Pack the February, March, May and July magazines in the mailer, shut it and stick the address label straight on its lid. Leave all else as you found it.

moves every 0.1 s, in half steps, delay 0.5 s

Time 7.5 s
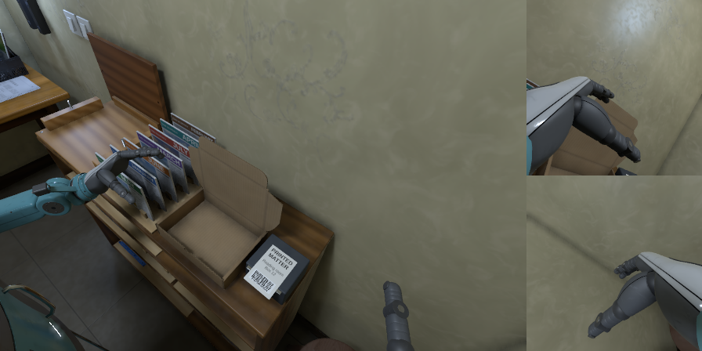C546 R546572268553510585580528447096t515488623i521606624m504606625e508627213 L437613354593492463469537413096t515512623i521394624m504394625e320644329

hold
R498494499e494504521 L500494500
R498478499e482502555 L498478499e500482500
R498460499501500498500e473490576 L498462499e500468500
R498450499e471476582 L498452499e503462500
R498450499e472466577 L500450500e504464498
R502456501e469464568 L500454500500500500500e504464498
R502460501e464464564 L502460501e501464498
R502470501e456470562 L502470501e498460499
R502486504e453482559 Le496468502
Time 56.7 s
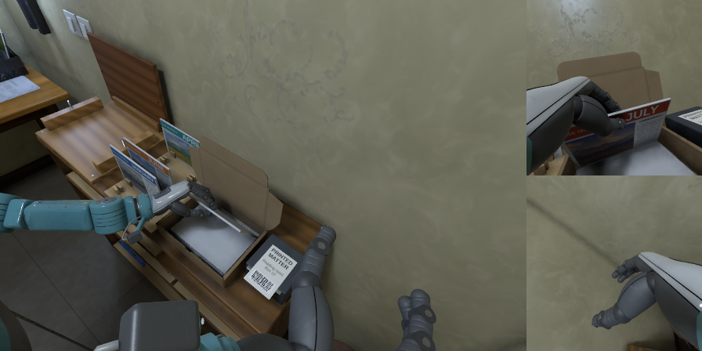C546 R524556275550510586581528449074t515502624i521590626m504591625e470617253 L471641353578563502455558432004t515464624i521445626m504445625e350635341

Rt500508500i500494500m500495500 L485532480475500521500
Rt500503500i500497500m500496500 L487518484482500516500
Rt500503500i500499500 L490504487489500509500t500497500
Rt500503499i500496499m500498499 L494498492495500503500t500494500
Rt500502500i500499500m500499500 L497496497t500494500
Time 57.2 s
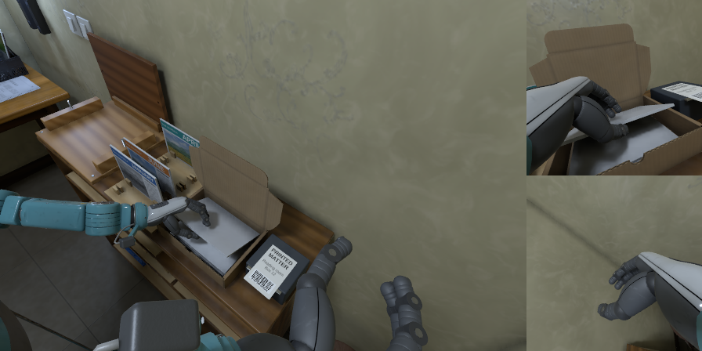C546 R524556275550510586581528449039t515519624i521572626m504573625e470617253 L465654346565574486444536426026t515476624i521435626m504435625e347635344

L498500499499500502500
Rm500501500
hold
hold
R499496510497496497500
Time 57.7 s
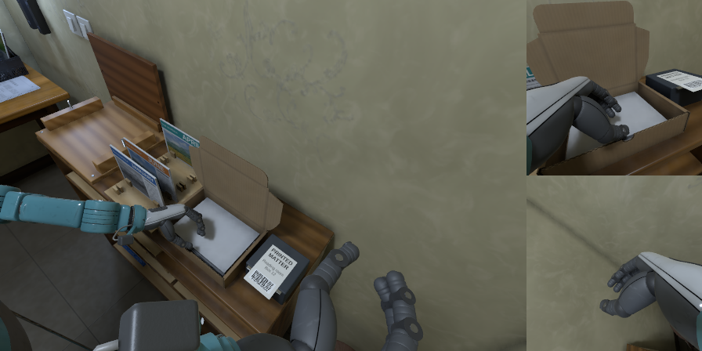C546 R524556275550510586581528449026t515526624i521566625m504567625e470617253 L462657342558578477441521422026t516475624i521434626m504435625e347633346

R497490534492488494500
R492480566486478486500
R483472601478468476500e509486505
R471470632470458470500e515480504
R456476656467448465500e516476508
R437488675462440461500e517472511
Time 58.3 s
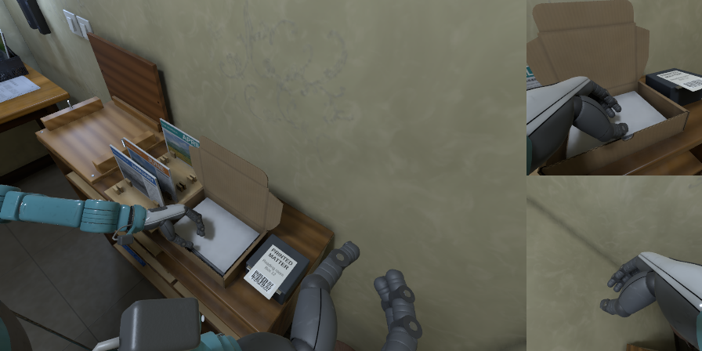C546 R524555276549510586582527450026t515526625i521567626m504568625e471616253 L462657342558578477441520422023t516473624i521434626m504435625e347633346

R420508683461436459500e515470510
R410530680461436459500e516468508
R404554668462436461500e516468508
R407576649464438465500e515468507 L500500500
R419592625466446472500e515468504
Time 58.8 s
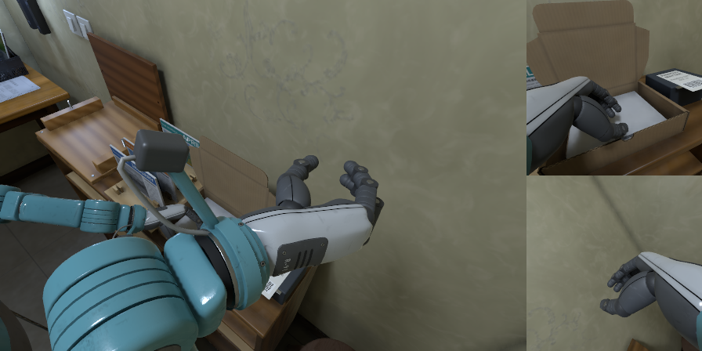C546 R517550305523523595597498477026t515526625i521567626m504568625e473612255 L462657342558578477441520422023t516473624i521434626m504435625e347633346

R435602599470454477500e516468503
R453604578476462482500e514472502
R472598558480470486500e510476501
R488584539483478489500e510478501
R498570524486484491500e508482499
